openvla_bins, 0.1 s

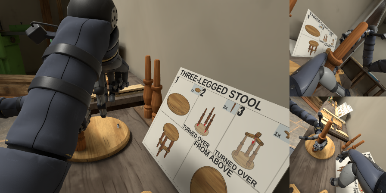R -91 18 486, 2 93 38, -1 -38 93, 60, tips 15 9 124, 24 84 126, 6 84 125, -10 40 66, -22 39 60. L -209 80 576, 2 49 -87, -98 17 7, 55, tips 29 35 109, 20 -35 80, 6 -35 89, -9 -30 91, -22 -45 107. Base. Camera 437, -2 -93 -37

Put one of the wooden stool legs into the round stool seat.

128 128 128 128 128 128 160 128 128 128 128 128 128 128 128 128 128 128 128 128 128 128 128 128 128 128 128 128 165 136 127 126 128 126 130 127 124 132 128 124 132 129 123 129 128 128 128
